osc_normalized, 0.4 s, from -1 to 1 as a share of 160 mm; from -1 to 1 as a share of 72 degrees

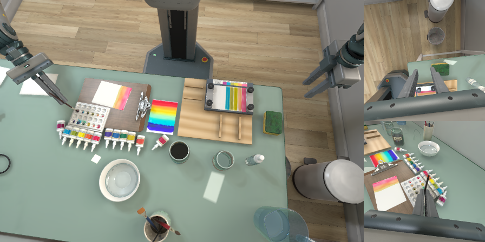R 617 -354 115, 48 49 -73, 71 -70 0, 5. L 496 543 178, 0 0 -100, 100 4 0, 40. Base. Camera 863 145 770, -31 -5 -95, -12 99 -1

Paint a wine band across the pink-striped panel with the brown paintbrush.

[-0.002, 0.020, 0.219, 0.000, 0.000, 0.000, 1.00, 0.000, 0.000, 0.000, 0.000, 0.000, 0.000, 0.37, 0.000, 0.000, 0.000]
